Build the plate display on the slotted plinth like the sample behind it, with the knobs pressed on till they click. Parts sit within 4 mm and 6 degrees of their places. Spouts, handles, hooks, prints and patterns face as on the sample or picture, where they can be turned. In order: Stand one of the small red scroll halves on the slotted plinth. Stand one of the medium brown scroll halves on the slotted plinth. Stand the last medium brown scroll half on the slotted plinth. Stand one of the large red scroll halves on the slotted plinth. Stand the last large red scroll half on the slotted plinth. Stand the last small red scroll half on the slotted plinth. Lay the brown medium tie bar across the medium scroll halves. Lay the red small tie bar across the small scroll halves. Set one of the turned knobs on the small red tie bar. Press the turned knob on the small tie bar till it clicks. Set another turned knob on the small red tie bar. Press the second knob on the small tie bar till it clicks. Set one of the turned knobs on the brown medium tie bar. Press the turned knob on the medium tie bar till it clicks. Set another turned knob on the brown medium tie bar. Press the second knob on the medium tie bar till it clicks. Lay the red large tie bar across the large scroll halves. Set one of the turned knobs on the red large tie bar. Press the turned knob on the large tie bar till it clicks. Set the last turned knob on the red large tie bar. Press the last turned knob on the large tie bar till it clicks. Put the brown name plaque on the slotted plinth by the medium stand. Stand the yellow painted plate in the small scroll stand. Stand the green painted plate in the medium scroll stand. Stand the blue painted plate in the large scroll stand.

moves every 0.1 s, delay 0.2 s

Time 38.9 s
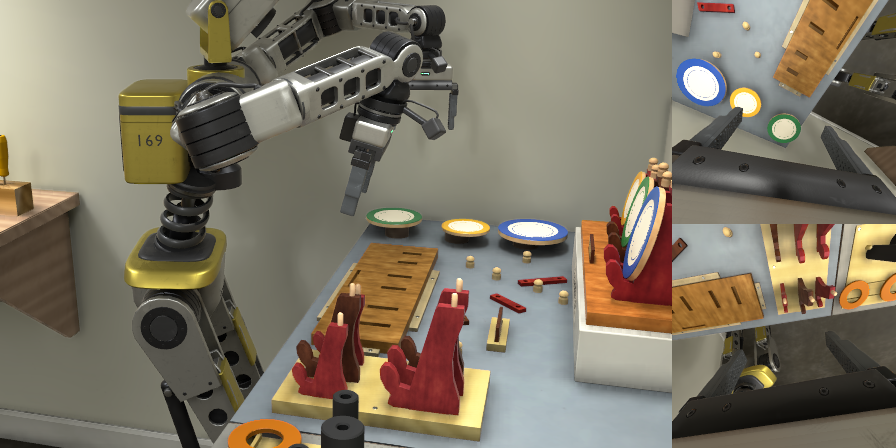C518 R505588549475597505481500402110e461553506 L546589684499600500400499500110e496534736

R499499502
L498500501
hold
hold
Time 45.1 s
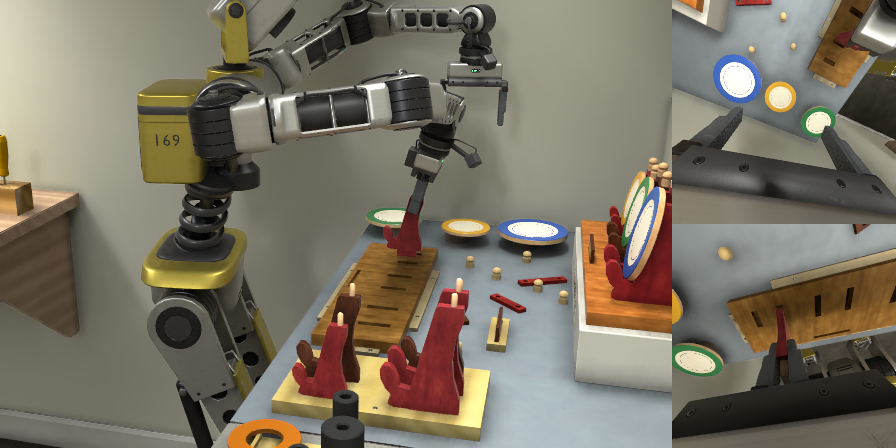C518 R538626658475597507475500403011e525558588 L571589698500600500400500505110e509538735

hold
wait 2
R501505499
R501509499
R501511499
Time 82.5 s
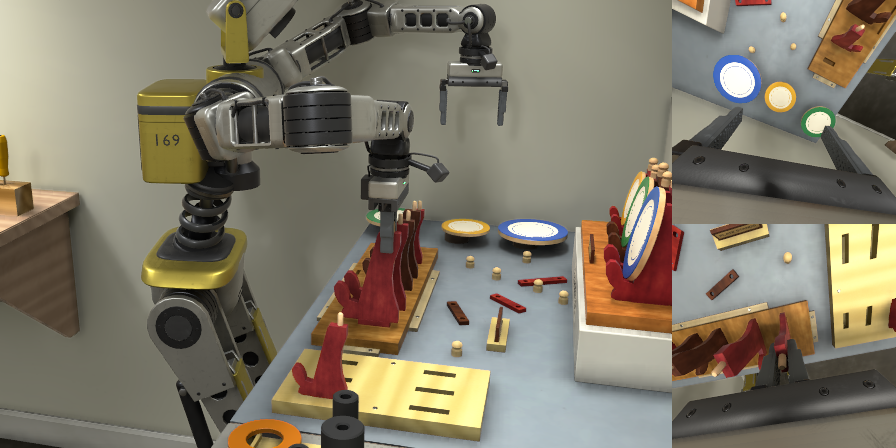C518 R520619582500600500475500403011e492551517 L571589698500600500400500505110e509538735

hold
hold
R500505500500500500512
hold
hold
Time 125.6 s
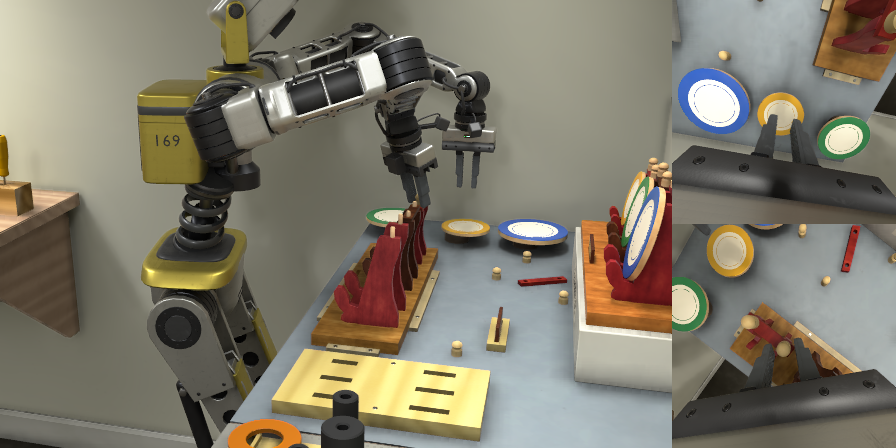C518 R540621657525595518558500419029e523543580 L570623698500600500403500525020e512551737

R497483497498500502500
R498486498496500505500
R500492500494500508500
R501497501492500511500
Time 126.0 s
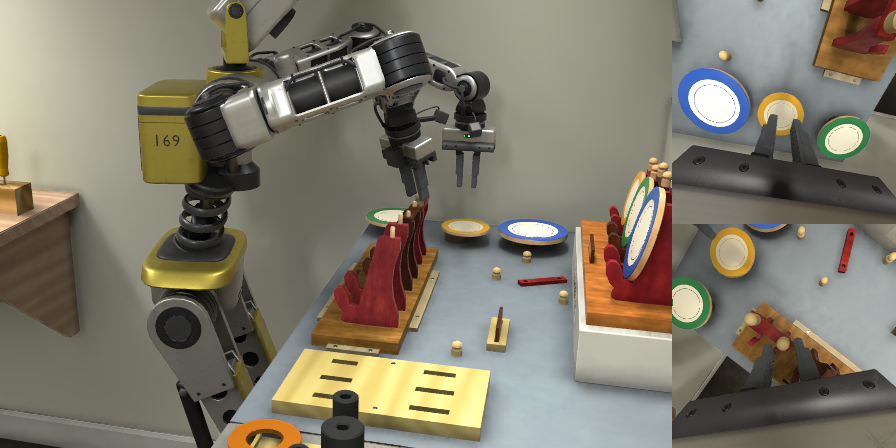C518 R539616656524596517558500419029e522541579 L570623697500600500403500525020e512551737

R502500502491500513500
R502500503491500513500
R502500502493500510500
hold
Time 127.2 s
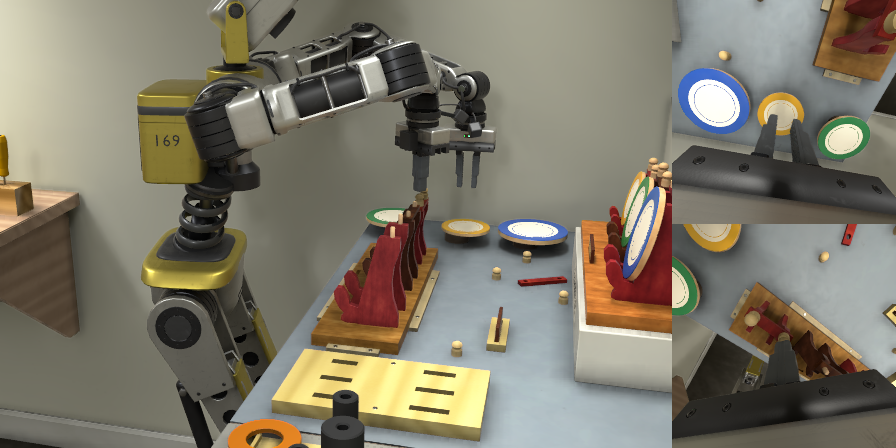C518 R540614657500600500558500419000e523546588 L570623698500600500403500525020e512551737

R499512499
R498515498499500501500
R497518497
R496521497
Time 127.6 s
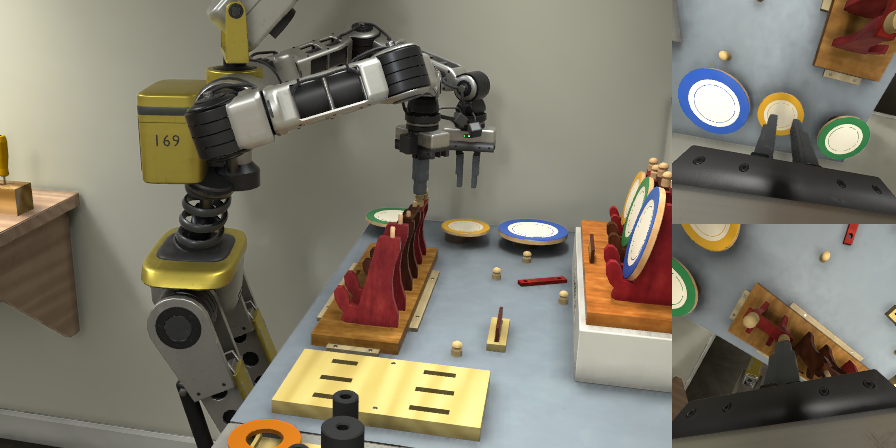C518 R540616657500600500558500419000e523546588 L570623698500600500403500525020e512551737

R496523497
R497522498
hold
hold
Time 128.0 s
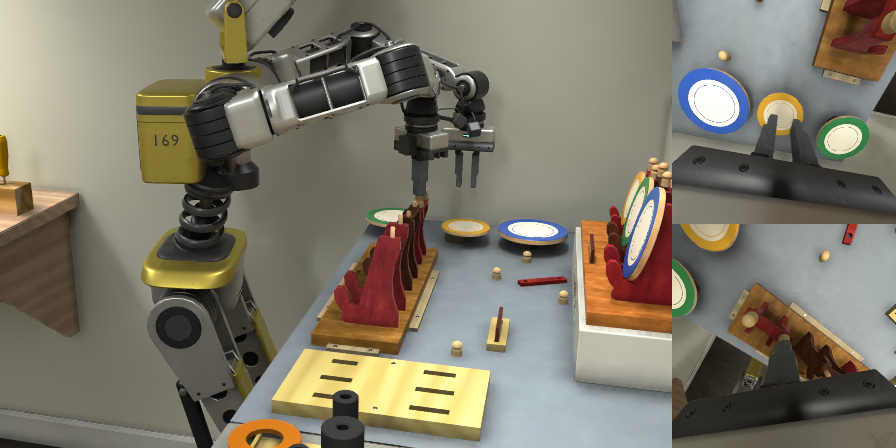C518 R540616657501600501558500418000e523547588 L569623697500600500403500525020e512551737

hold
R498513499
R500505500499500502500 L503502499500500500515
R501497501500500501500 L504506490
R500489499500500500535 L504510479
R500485490 L506515466
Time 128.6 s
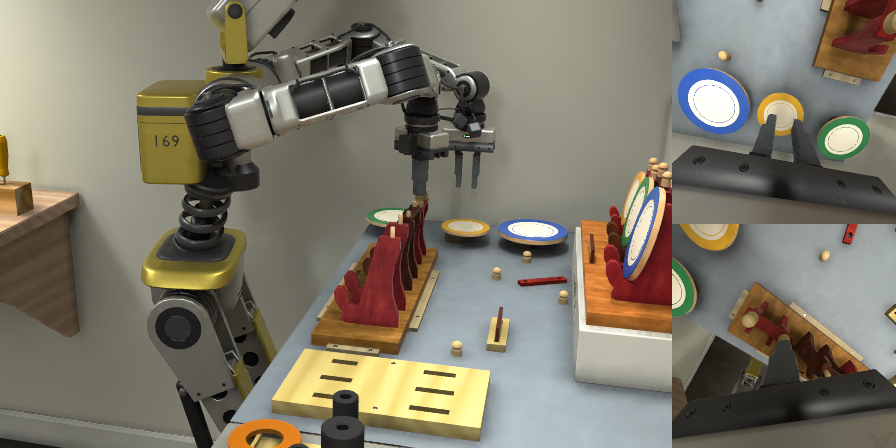C518 R540616657500600500558500418000e523547588 L570624697500600500403500525035e512551737

R500487479 L508519457e523503468
R501491463 L509522452e525507462
R501495451 L509522451500499500500
R501499445 L509523452
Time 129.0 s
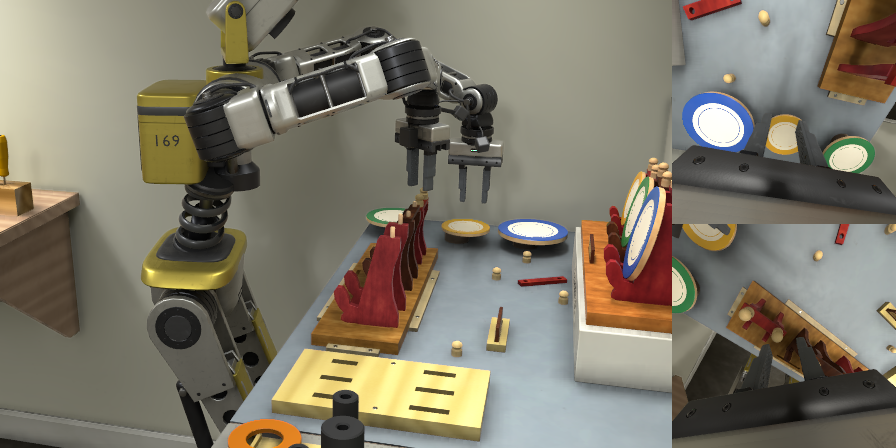C518 R540611653500600500558500418035e523544584 L573630684500600500403500525035e520553728

R501503445e491496450 L510522452
R502509446 L509522455
R503514447 L507521461
R503519449 L505519473
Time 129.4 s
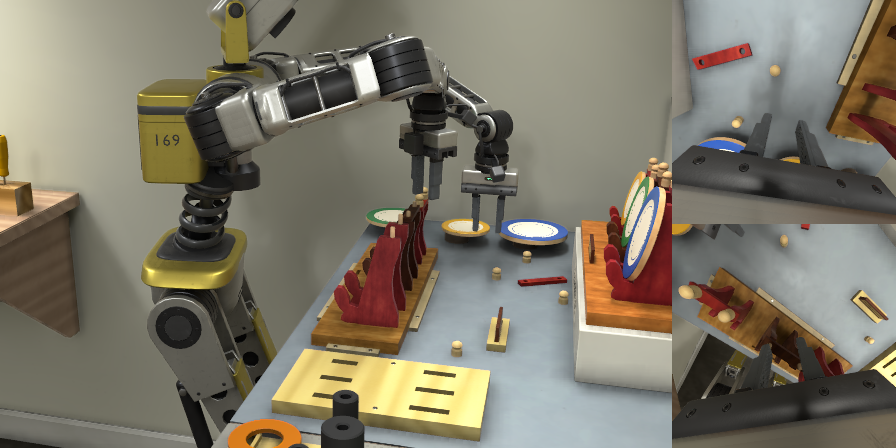C518 R541611630500600500558500418035e521541562 L577639663500600500403500525035e529559710

R504523451 L504516485
R505527452 L502511494
R506528453 L500507498
R506528453e483513471 L500503500
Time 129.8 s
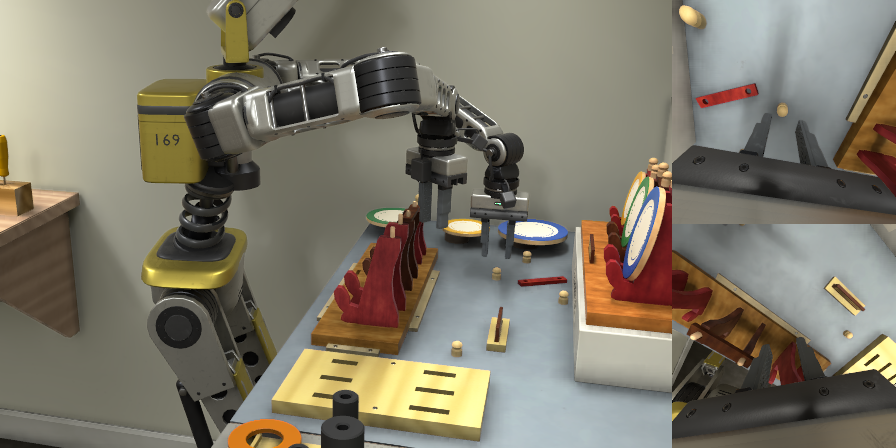C518 R542618608500600500558500418035e515545543 L579648651500600500403500525035e532566697

R506528453e482513473
R506529454e482515475
R506530455e483516478 L500500500
R507530458e486516483
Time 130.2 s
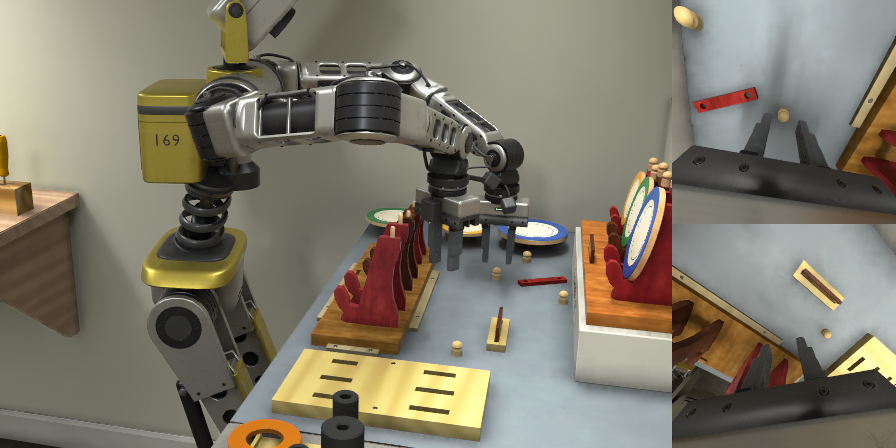C518 R545630587500600500558500419035e508552530 L579650650500600500403500525035e532567697

R506530462e489513488
R504525474
R502518485
R501512494
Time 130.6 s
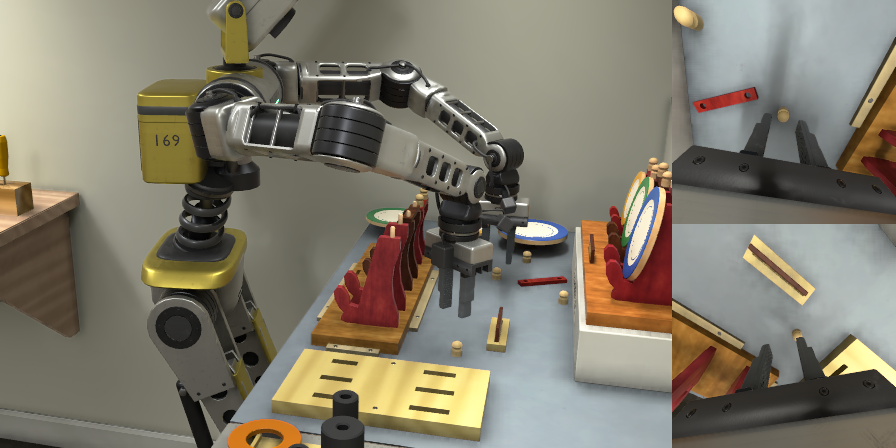C518 R548644569499600500558500419035e502558523 L579650650500600500403500525035e532567697

R501508498
hold
hold
hold
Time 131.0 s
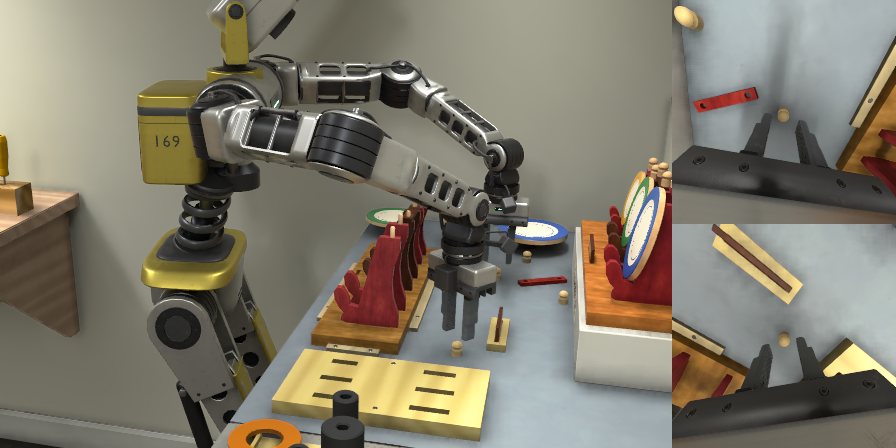C518 R548650565500600500558500418035e501561522 L579649650500600500403500525035e532567697

hold
hold
L501508499
L501516499
L500520499
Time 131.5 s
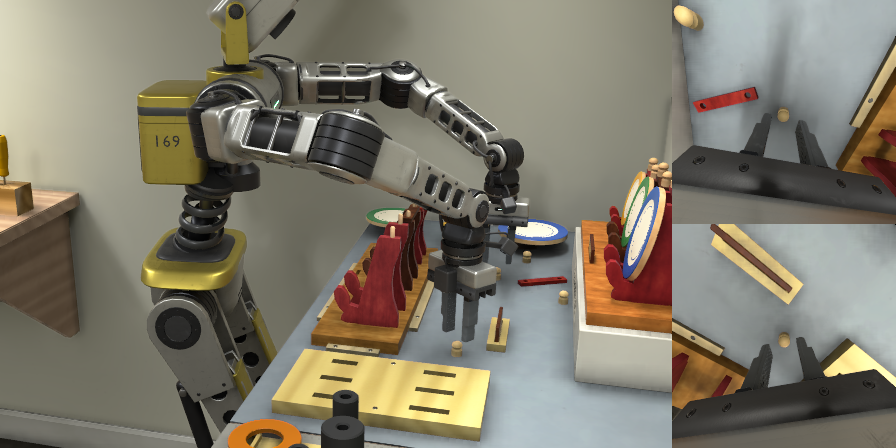C518 R548650565500600500558500418035e501561522 L580650650500600500403500525035e532567697

L500518500
L500511500
hold
hold
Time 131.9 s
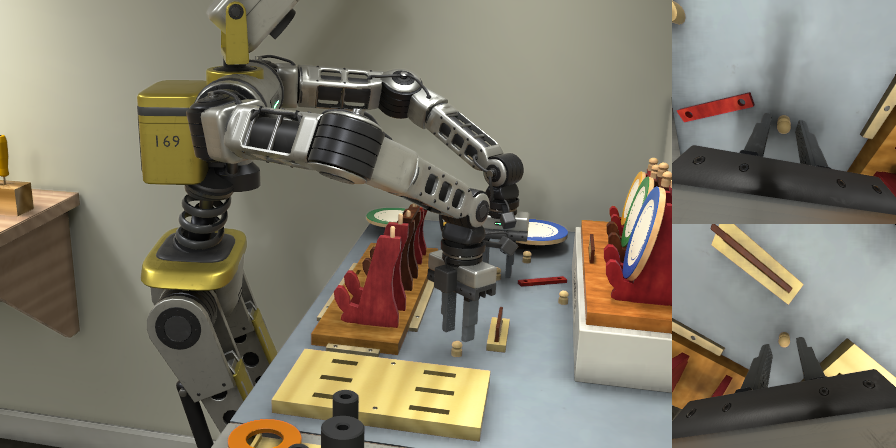C518 R548650565500600500558500418035e501561522 L580657650500600500403500525035e532572695

L500500500500500500465
hold
hold
hold
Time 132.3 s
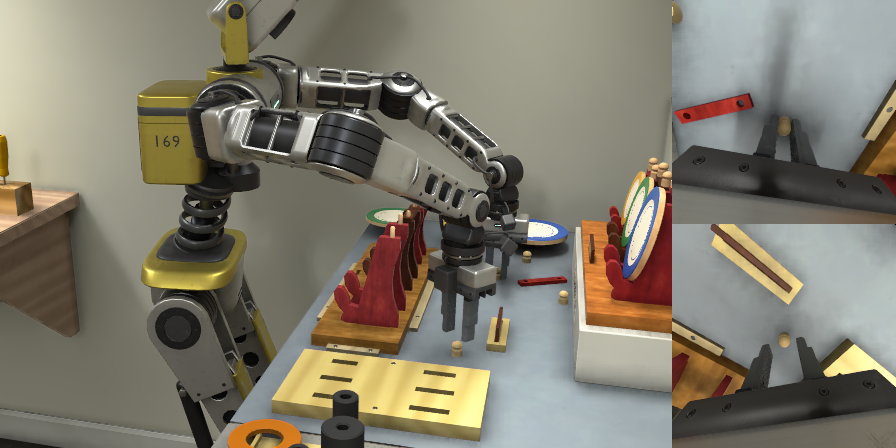C518 R548650565500600500558500418035e501561522 L580658650500600500403500525017e532572694

L500498500
L499488500
L497477499
L487465496
L476458494
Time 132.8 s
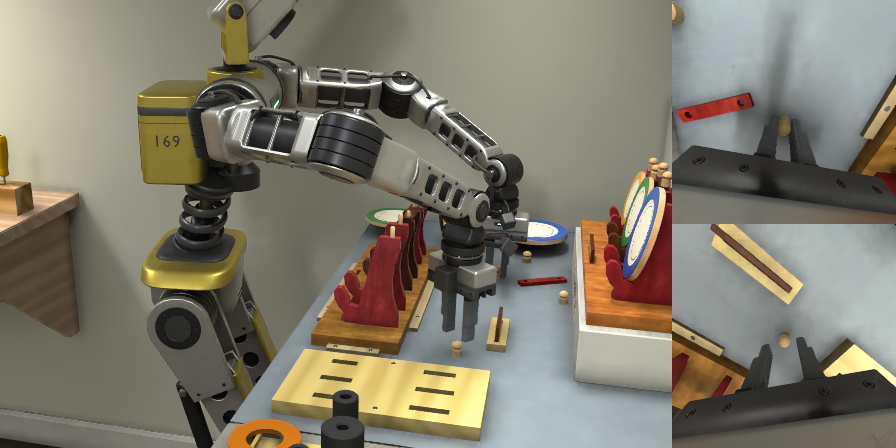C518 R548650565500600500558500418035e501561522 L580656650500600500403500525017e532571695

L467456492e495461516
L462458490e494464513
L461460490e492467512
L461461490e491471510
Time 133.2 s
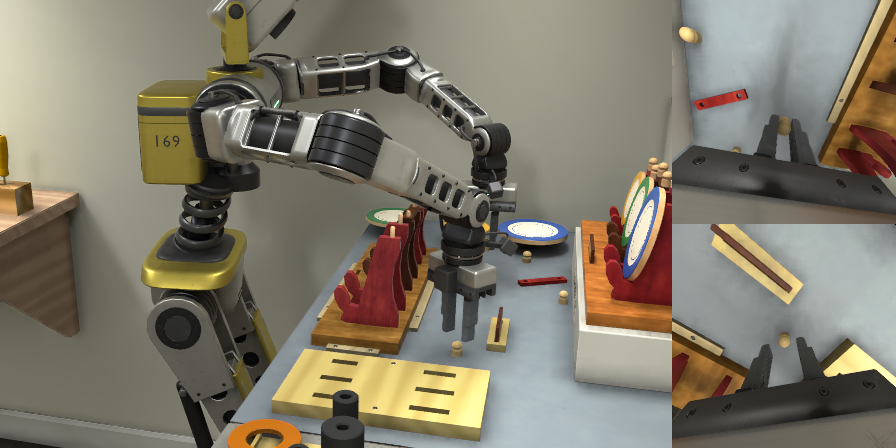C518 R548650565500600500558500418035e501561522 L571639647501600500403501525017e530557701

L460461490
L460461490
L462462490
L464466490
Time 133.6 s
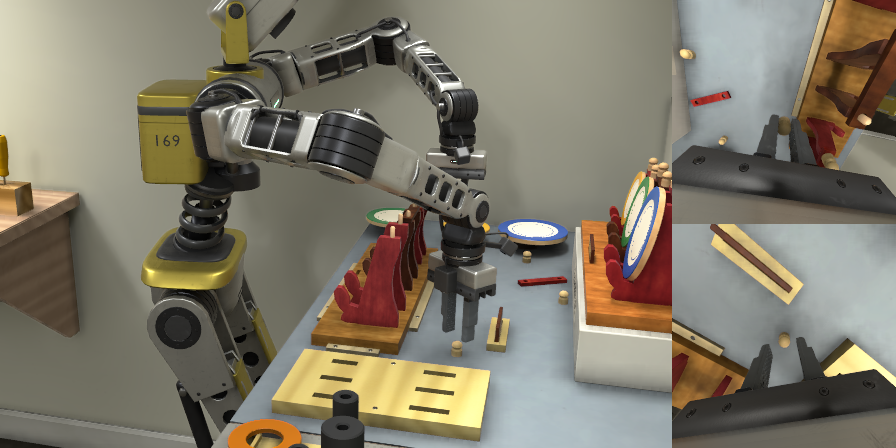C518 R548650565500600500558500418035e501561522 L554622643501600500403501525017e527544706

L471476492
L480488495
L489498497
L495503499
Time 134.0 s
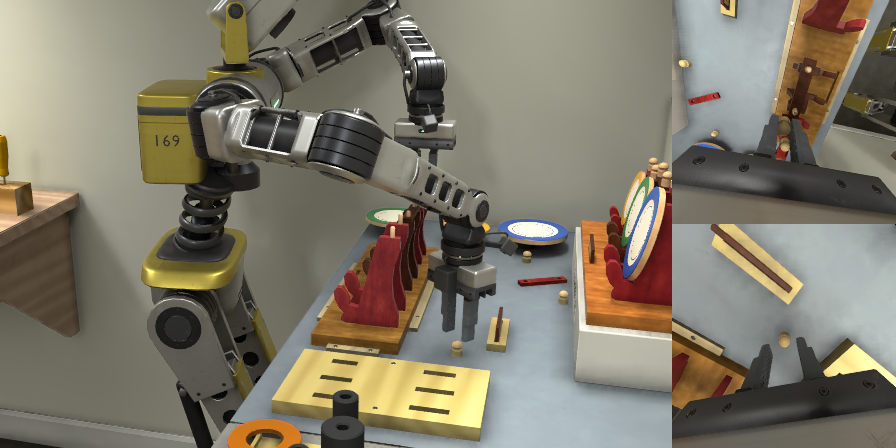C518 R548650565500600500558500418035e501561522 L539608639501600500403501525017e523535707

L499503499
L500502500
hold
hold
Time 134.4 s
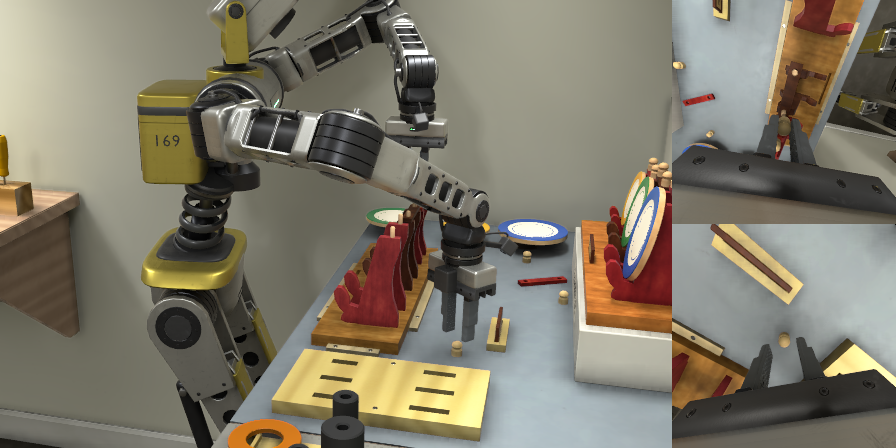C518 R548650565500600500558500418035e501561522 L536608638500600500403500525017e522534706

hold
L500504500
L500509500
L500511500
L500510500
